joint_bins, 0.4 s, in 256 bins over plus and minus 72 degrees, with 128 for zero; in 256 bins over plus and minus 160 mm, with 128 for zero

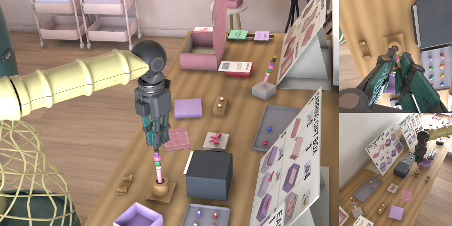R joints 104 54 76 100 98 86 -13, 763 -314 184, 0 0 -100, 85 -53 0, 11. Torso joints 606. Camera 1055 -1343 945, -20 82 -54, 98 19 -8

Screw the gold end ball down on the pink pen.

130 127 125 127 129 127 168 20 128
